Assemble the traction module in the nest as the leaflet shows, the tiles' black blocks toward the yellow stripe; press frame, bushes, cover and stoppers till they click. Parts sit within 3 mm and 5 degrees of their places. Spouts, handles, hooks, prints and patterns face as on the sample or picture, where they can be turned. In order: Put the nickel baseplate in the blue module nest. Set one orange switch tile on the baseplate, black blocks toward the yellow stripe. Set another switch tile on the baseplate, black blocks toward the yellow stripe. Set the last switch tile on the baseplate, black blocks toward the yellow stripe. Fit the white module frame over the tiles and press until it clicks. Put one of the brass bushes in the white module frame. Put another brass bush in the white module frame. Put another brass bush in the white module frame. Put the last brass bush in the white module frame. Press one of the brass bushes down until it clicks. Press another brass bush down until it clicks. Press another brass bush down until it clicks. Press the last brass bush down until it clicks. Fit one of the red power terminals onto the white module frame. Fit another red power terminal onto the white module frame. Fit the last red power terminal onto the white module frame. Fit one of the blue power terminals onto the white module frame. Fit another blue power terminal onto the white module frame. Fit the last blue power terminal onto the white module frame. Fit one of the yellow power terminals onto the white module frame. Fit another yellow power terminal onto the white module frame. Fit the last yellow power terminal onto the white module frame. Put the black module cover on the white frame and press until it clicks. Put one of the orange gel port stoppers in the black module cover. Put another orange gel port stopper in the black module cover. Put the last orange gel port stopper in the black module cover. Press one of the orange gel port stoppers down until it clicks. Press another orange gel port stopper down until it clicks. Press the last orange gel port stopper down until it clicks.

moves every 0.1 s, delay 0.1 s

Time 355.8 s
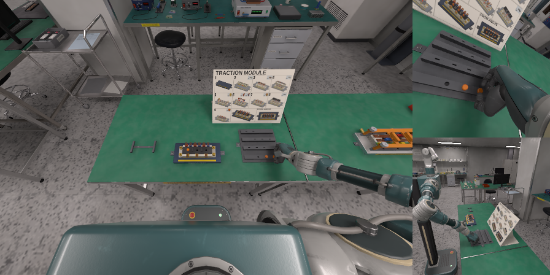C560 R589667318486599500525503597007t517531606i518562608m506543574r491540566l479539560e623562245 E500560

Rt500503500i501495500
Rt500497500i501495500
Rt500498499i500499499
Rt501502498i500498498m500500498r500500498l500500498
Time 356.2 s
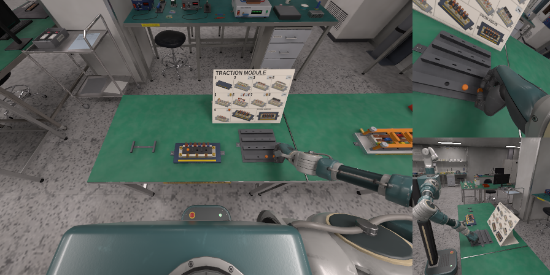C560 R589667318486599500525503597003t517532607i519557608m506543574r491540566l479539560e623562245 E500560

Ri500498498m500500497r500500497
Rt500503499m500500497l501500497
Rm500500497r499500497
Rm500500497r499500497l501500498
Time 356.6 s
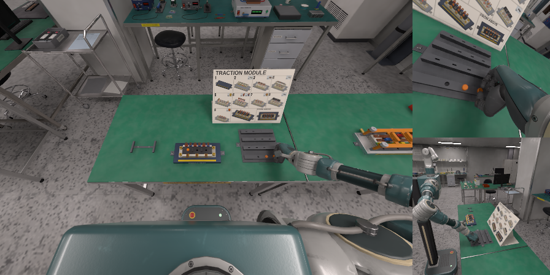C560 R589667318486599500525503597002t518533606i518557607m507543571r491540563l479539557e623562245 E500560

Rm500500497r500500497l500501498
hold
R500499499m500501498r500501498l500501499
R500494499
R499488500
